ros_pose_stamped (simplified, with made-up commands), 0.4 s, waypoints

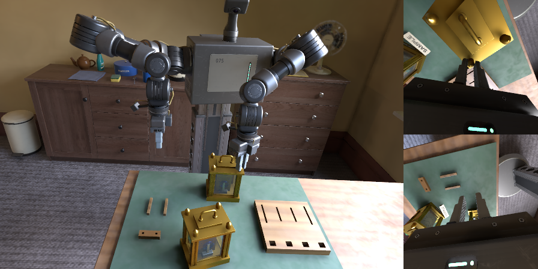R 380 -340 239, 0 0 -100, -99 17 0, 23. L 481 -49 180, 0 0 -100, -45 89 0, 15. Base. Camera 1220 -406 765, -84 22 -50, 22 97 7
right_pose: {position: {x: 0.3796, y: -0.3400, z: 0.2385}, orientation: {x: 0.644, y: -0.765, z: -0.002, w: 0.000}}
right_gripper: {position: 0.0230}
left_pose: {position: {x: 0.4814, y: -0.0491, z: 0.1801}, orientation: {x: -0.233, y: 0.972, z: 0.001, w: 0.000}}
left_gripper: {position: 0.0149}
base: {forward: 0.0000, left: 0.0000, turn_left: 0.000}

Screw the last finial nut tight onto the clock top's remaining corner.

right_pose: {position: {x: 0.3795, y: -0.3393, z: 0.2389}, orientation: {x: 0.644, y: -0.765, z: -0.002, w: 0.000}}
left_pose: {position: {x: 0.4812, y: -0.0494, z: 0.1810}, orientation: {x: -0.085, y: 0.996, z: 0.001, w: 0.000}}
left_gripper: {position: 0.0005}
